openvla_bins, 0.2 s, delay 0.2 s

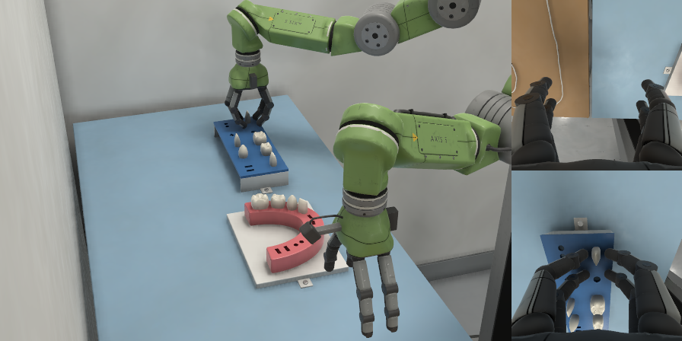R -15 -128 1795, 2 86 51, 96 -15 22, 23, tips 18 -20 147, 18 20 147, -18 20 147, -18 -19 147. L 150 176 1055, 2 86 50, -27 -48 84, 126, tips 18 74 147, 18 -74 147, -18 -74 147, -18 74 147. Base. Camera 1677, -2 -86 -51

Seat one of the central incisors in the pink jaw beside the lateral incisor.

128 128 128 128 128 128 34 128 132 128 128 124 128 128 124 128 128 132 128 128 128 128 128 128 128 255 128 128 128 128 128 128 128 128 128 128 128 128 128 128 128
